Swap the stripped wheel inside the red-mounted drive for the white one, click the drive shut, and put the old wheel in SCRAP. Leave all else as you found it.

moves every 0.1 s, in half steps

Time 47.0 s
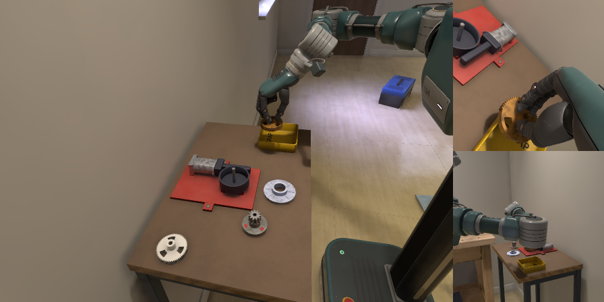C538 R529602420500600500400500505008t514534624i524556626m506558625r490543556l478542551e587560495

R545534555t502513496i498491497m500494497
R527546533
R512540514
R506526503
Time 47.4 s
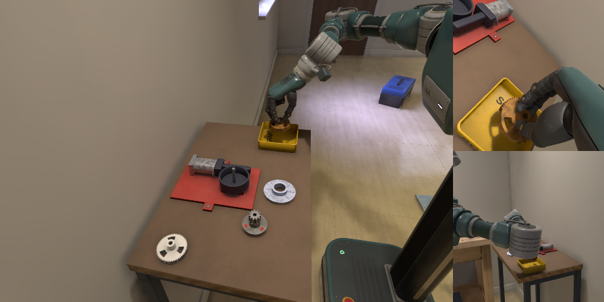C538 R536610429500600500400500505008t515534624i524556626m506558625r490543556l478542551e599563502

R504514498
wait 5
R500498497
hold
hold
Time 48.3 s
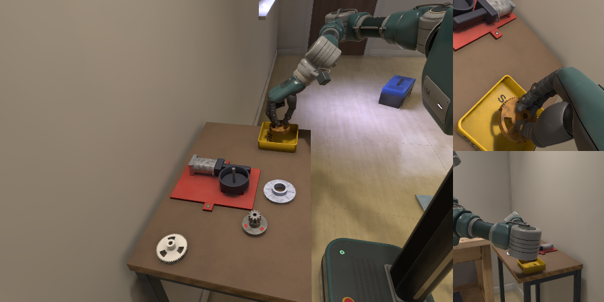C538 R536612429500600500400500505008t515534624i524556626m507558625r490543556l478542551e599563502

hold
R501504496
R501512496
R500524497
R500534497
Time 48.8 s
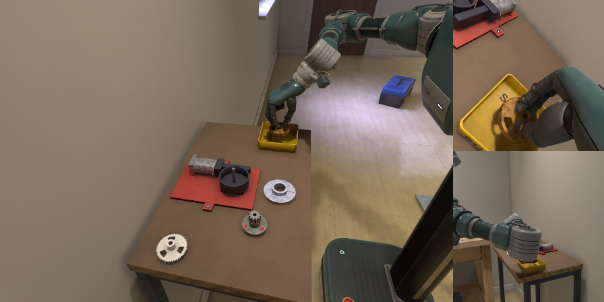C538 R536615429500600500400500505008t515534624i524556626m507558625r490543556l478542551e599565501

R500534497t503514495i497490496m499495498
R501530499
R503522497
R503516497t502511497i498492497m500496499
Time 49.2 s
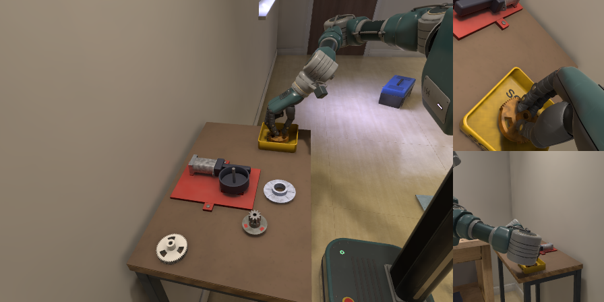C538 R536622429500600500400500505008t515534624i524556626m506558625r490543556l478542551e599568501

R500508497t501504499i500497499m500499499
Rt500499500i500501500m500501500
Rt500499500m500502500
R503500497t500498500i500502500m500502500
